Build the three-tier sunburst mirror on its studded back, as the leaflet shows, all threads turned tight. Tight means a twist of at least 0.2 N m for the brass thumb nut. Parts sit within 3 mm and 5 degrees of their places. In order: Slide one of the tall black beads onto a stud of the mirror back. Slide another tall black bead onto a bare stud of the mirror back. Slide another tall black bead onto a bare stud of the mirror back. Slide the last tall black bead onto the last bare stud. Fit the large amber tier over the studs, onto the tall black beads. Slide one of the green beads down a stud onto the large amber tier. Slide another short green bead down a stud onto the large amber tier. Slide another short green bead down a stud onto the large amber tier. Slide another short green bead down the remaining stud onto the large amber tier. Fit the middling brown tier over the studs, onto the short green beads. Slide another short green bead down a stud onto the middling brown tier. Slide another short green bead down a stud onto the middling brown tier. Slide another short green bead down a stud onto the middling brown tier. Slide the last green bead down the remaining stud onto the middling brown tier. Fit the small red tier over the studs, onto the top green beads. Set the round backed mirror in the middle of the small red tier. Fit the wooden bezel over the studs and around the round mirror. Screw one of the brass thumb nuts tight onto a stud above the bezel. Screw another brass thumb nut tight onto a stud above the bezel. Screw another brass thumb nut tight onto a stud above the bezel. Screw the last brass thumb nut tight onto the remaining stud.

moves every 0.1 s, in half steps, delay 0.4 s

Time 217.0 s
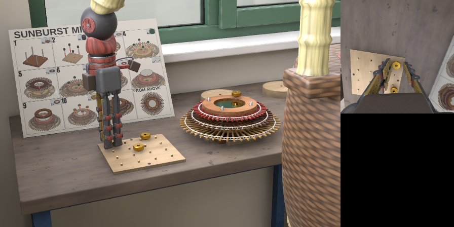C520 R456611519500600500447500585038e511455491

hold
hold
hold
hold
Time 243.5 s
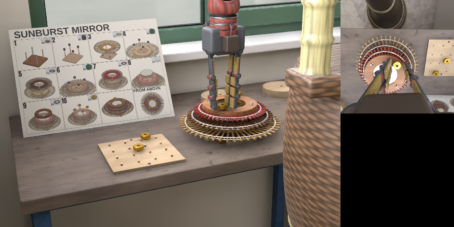C520 R527592527499600500408499460033e553426497

R502498499500588500500
R501496497500610500500
R501496497500614500500
R502496499500614500493
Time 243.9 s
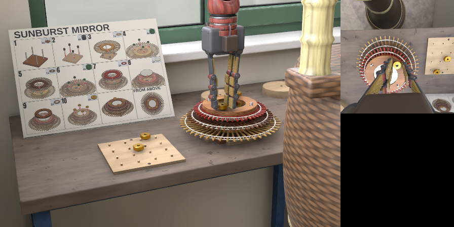C520 R527592528500600500406499467025e553426497

R502496499500614500504
R502496499500614500500
R502496499500614500500
R502496499500614500500
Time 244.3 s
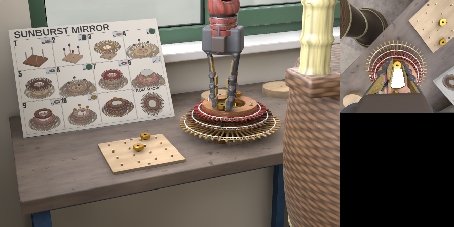C520 R527592528500600500410500543023e553426497

R502496499500614500500
R502496499500614500500
R502496499499616503500
R502496499499616503500
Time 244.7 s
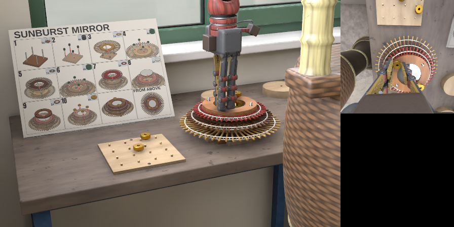C520 R527592528500600500469500595023e553426497

R504496499500614500500
R504496499500614500500
R502496499500614500500
R502496499500614500500
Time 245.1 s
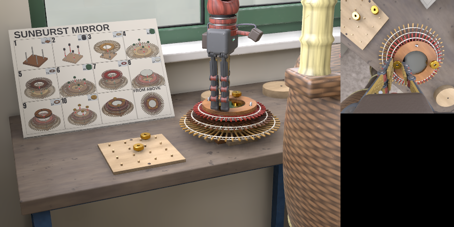C520 R527592528500600500539500592023e553426497

R502496499501614502500
R502496499501614502500
R502496499500614500500
R504496499500614500500
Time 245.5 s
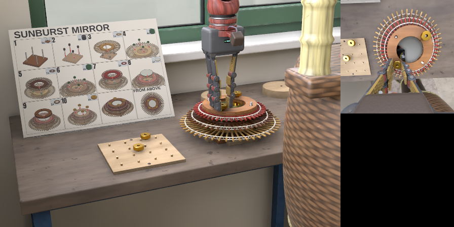C520 R527592527500600500597500525023e553426497

R504496499501614502500
R504496499501614502500
R504496499500614500500
R504498499500614500500
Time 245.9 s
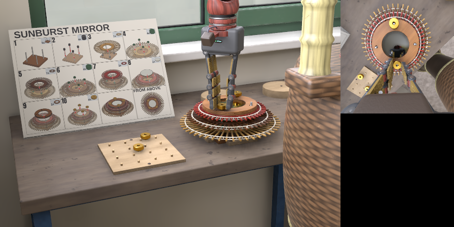C520 R526592528500600500584500446023e552426497

R502498499500614500500
R504496499500616500500
R504496499500608500500
R504496499500570500500
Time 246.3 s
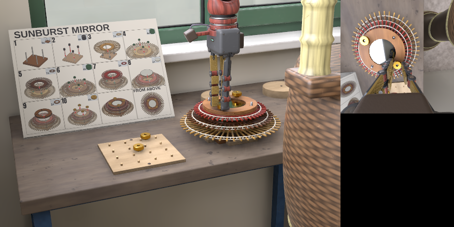C520 R527592528500600500518500402023e553425497

hold
hold
hold
R503496497500498500510
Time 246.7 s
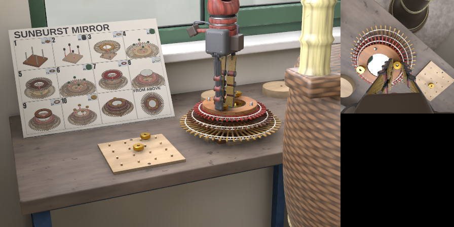C520 R527592528500600500444500417023e553425497

R503496497500490500500
R503496497500452500500
R502496499500412500500
R502496499500390500500
R502498499500386500500
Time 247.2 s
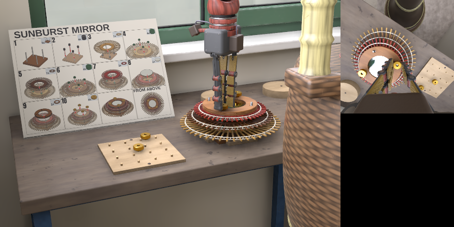C520 R527592528500600500441500419023e553425497

R502498499500386500500
R502496499500386500500
R502496499500384500500
R501496497500384500500
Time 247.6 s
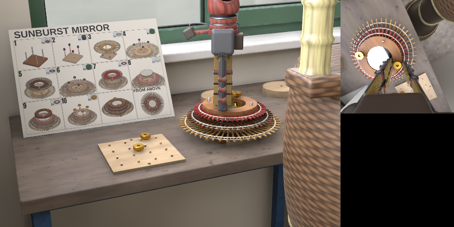C520 R527592528500600500489500401033e553425497

R503498497500386500500
R502496499500386500500
R502496499500386500500
R502496499501386502500
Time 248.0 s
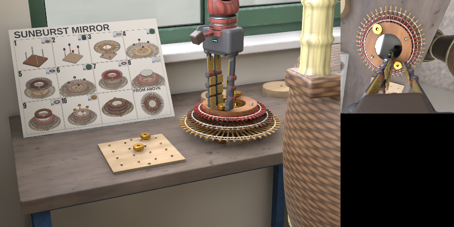C520 R527592528500600500573500431033e553426497

R504498499501386502500
R504498499502384499500
R502496499502384499500
R501496497500386500500
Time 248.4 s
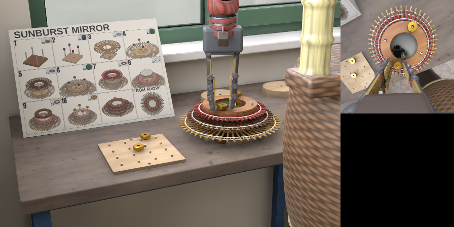C520 R527592528500600500600500496033e553426497

R502496499500386500500
R502498499500386500500
R502498499502384499500
R503498497502384499500
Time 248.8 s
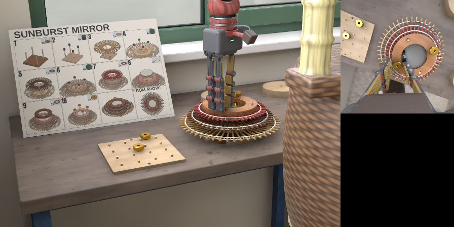C520 R527592528499600500563500577033e553426497

R503496497500386500500
R502496499500386500500
R502496499500386500500
R502498499500386500500
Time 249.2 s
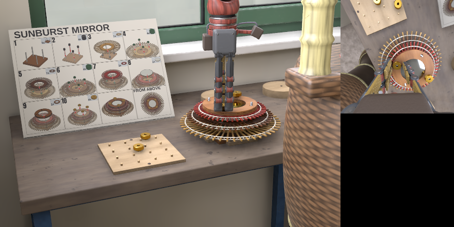C520 R527592528500600500486500599033e553426497

R501498497501386502500
R502496499501386502500
R504496499502384499500
R504496499502392499500
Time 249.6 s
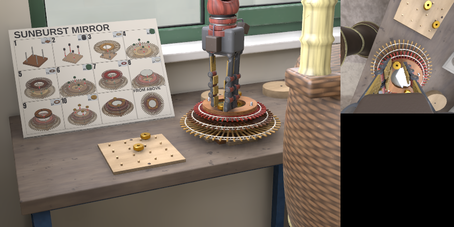C520 R527592528500600500418500558033e553426497

R503498497500430500500
hold
hold
R502496499
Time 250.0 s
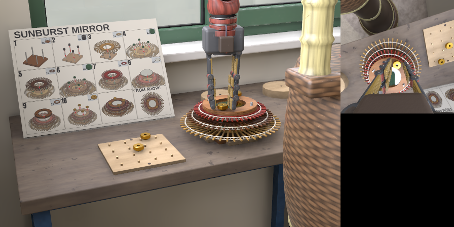C520 R527592528500600500402500479033e553426497

R502496499500500500479
hold
R501496497500502500500
R501496497501506502500
R501498497501514502500
R504498499500548500500
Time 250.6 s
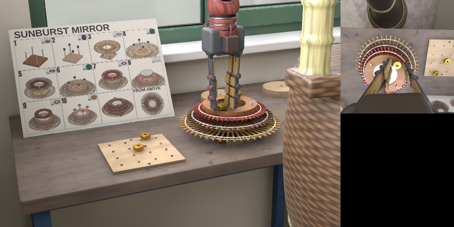C520 R527592528500600500409500460033e553426497

R504498499500588500500
R504498499500610500500
R504498499500614500500
R502498499498614501500
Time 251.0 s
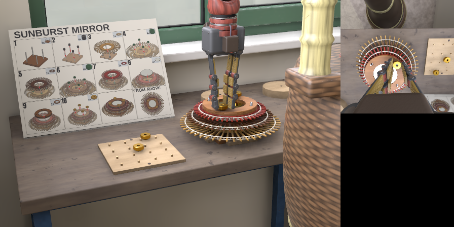C520 R527592528499600500407499464024e553426497

R501498497498614501500
R501498497498614501500
R501498497500614500500
R501498497500614500500
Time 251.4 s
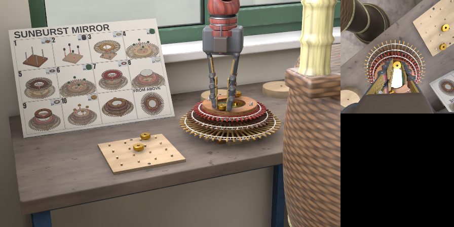C520 R527592528499600500405499532023e553426497

R501498497498614501500
R502498499498614501500
R502496499498614501500
R500496500500614500500
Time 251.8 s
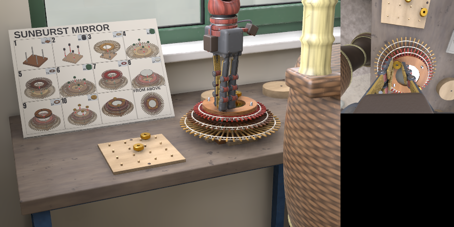C520 R527592528500600500459500591023e553426497

R502498499500614500500
R502498499501616502500
R502496499501610502500
R502496499501584502500
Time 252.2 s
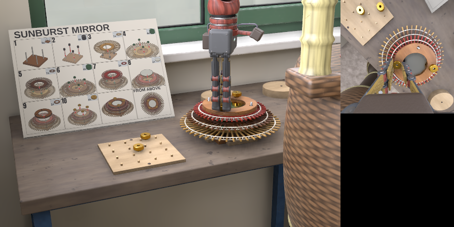C520 R527592527500600500538500593023e553426497

R503496501500558500500
R504496501500542500500
R504496501500540500500
R504496501500540500500
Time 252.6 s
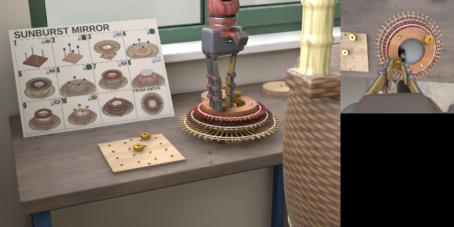C520 R527592527500600500593500537023e553426497

R504496499500488500500
hold
R502496499
hold
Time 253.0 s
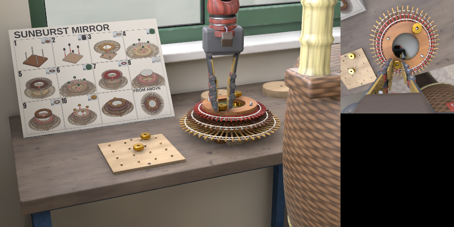C520 R526592527500600500600500503023e553426497

hold
R500496500500498500515
hold
hold
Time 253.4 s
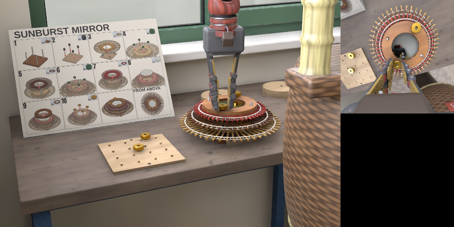C520 R527592527500600499600500507023e553426497

hold
hold
hold
hold
R503496497
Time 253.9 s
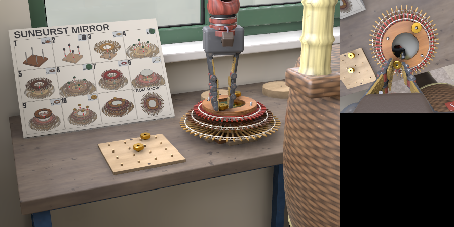C520 R527592527500600499600500507023e553426498

R503488497
R497478499501496502500
R479472500501484502500
R460472500500472500500
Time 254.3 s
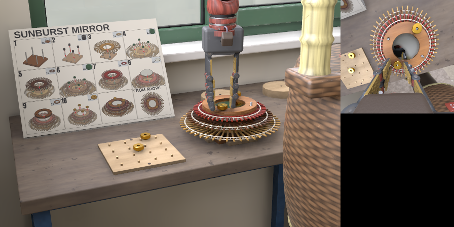C520 R526592528500600499600500508038e552426497

R443482499501452497500
R434494502502436499500
R431500501500426500500
R434500502500424500500
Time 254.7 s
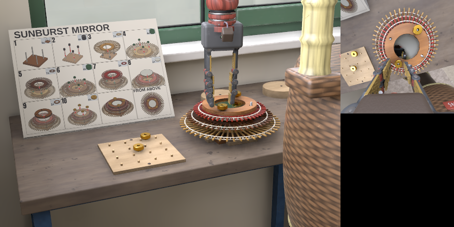C520 R525589528499600500599501512038e553424495

R433498500500422500500
R433498500501422502500
R433500500499424503500
R434504502499424503500
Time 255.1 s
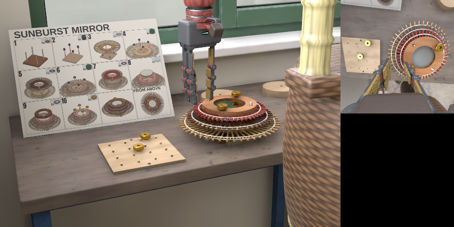C520 R511587528500600500586500552038e547425494

R434510502501424502500
R437518501501424502500
R446530500500426500500
R454542500501430502500
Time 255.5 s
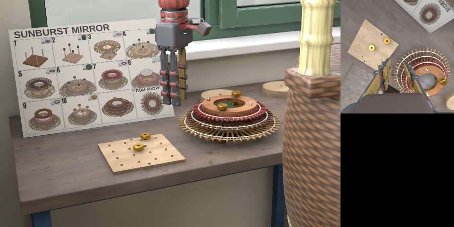C520 R497588528500600500545500589038e539429493

R468554500501448502500
R481558500501466502500
R491556499501484502500
R497548499
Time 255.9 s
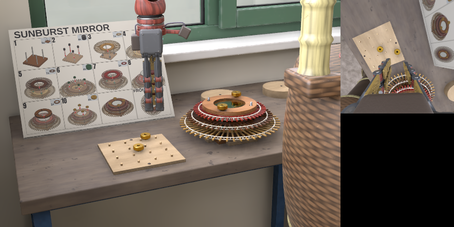C520 R485591529500600500499500600038e531435494

R501536497
R502524499
hold
R502500499
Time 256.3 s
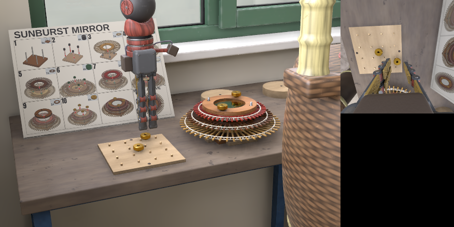C520 R478605529501600500465501594038e524445497

hold
hold
R504498499500500500479
hold
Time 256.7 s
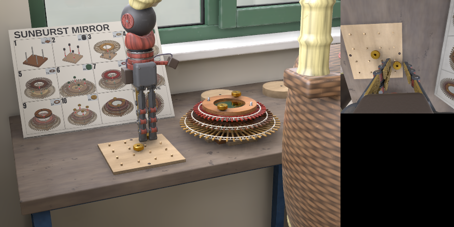C520 R478611529500600500465500594038e521450499

hold
hold
hold
hold
hold
